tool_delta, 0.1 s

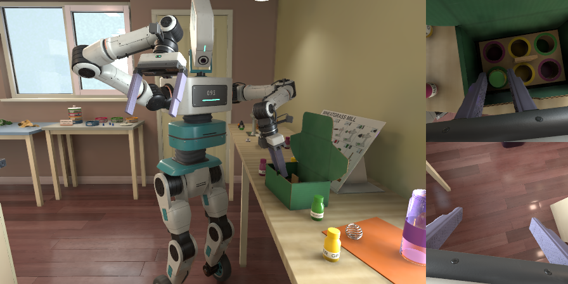R -169 75 683, -17 87 -46, -93 0 36, 128. L 268 343 936, 33 94 6, 18 0 -98, 39. Base. Camera 420, 0 23 97, 100 0 0

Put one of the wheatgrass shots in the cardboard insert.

L504500487 B500500500
